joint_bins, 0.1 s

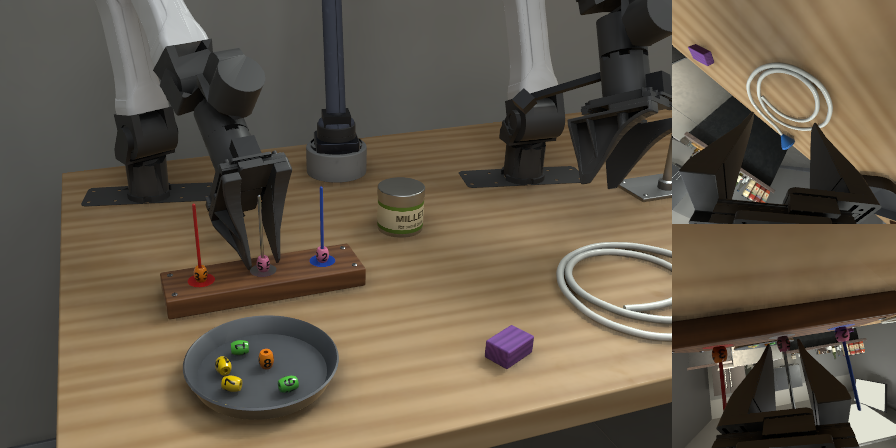R joints 34 -12 150 -12 100 7, 358 -128 842, 76 30 -58, -37 93 0, 34. L joints -9 -25 131 42 85 35, 323 300 910, 54 -1 -84, -56 74 -37, 75. Camera 1150 -116 1277, -89 9 -45, 10 99 -1

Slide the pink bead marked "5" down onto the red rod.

128 128 128 127 128 128 64 128 128 128 128 128 128 255
